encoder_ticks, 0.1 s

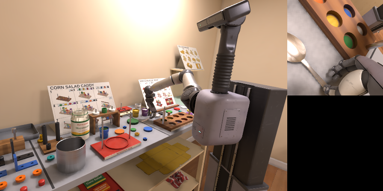R joints 45 121 101 92 119 74 24, 175 -566 882, 20 -33 -92, -49 78 -39, 16, tips 13 25 104, 20 54 105, 5 53 105, -9 34 56. Torso joints 753. Base. Camera 498 565 1317, -22 -95 -23, -98 21 6
2558,3422,3194,3100,3404,2889,2318,16,13,25,104,20,54,105,5,53,105,-9,34,56,753,0,0,2048

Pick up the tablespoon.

2561,3395,3174,3077,3397,2870,2314,16,13,25,104,20,54,105,5,54,106,-9,34,55,753,0,0,2048
